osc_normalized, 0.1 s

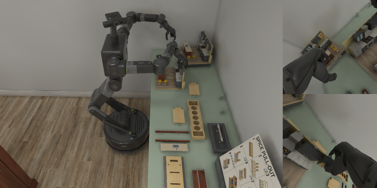R 552 21 1012, -3 -30 -95, 100 -1 -3, 20, tips 14 22 124, 15 69 125, 7 45 62, -10 42 56, -22 42 51. L 468 410 1073, 0 -1 -100, -98 18 0, 34, tips 15 -13 124, 14 -80 125, 6 -43 74, -10 -40 66, -21 -39 60. Base. Camera 305 -1452 2124, -6 72 -69, 100 5 -3

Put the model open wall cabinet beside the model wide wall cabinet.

[-0.002, 0.004, -0.018, 0.000, 0.000, 0.000, 0.91, 0.000, 0.000, 0.000, 0.000, 0.000, 0.000, 0.000, 0.000, 0.000, 0.000, 0.000, 0.000, 0.000, 0.000, 0.000, 0.000, 0.000, 0.000, 0.000, 0.000, 0.000, 0.30, 0.000, 0.000, 0.000, 0.000, 0.000, 0.000, 0.000, 0.000, 0.000, 0.000, 0.000, 0.000, 0.000, 0.000, 0.000, 0.000, 0.000, 0.000]
